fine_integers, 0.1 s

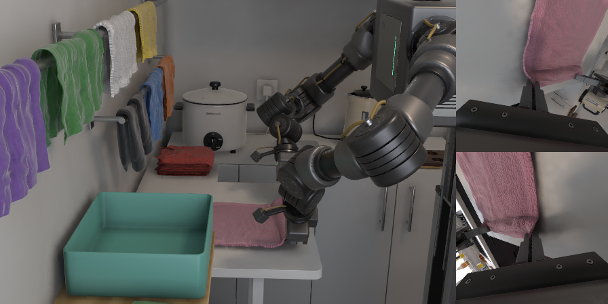R 364 -12 24, 0 62 -78, 0 -78 -62, 3. L 365 216 26, 0 -62 -79, -1 -79 62, 3. Base. Camera 497 1540 645, 2 -95 -30, -100 -2 1
36445,-1168,2431,-24711,-7,-67,314,36470,21559,2574,24789,-52,54,303,0,0,0

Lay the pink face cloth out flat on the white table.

36458,-1154,2432,-24764,24,21,714,36470,21576,2586,24800,-38,48,803,5,0,0
